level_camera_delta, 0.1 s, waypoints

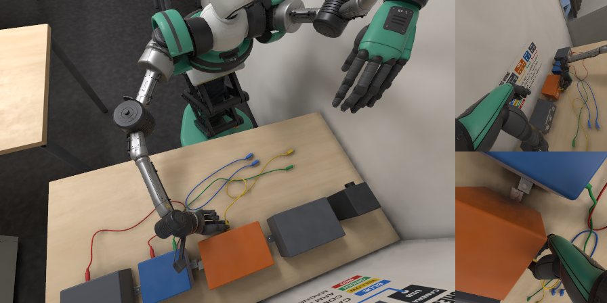R 40 718 80, 95 30 12, -31 95 7, 5, tips 20 53 119, 22 73 128, 5 73 127, -9 33 68, -20 33 62. L 252 297 306, -4 100 -7, 38 8 92, 96, tips 15 12 123, 21 -106 124, 4 -106 125, -13 -107 122, -28 -104 102. Base. Camera 1516, 5 90 44, 100 -6 0

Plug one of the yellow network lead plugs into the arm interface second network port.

R501500504500499500495t502512494i499491498m500493498r500500499l501501500 L501500501499498500500 B499500500
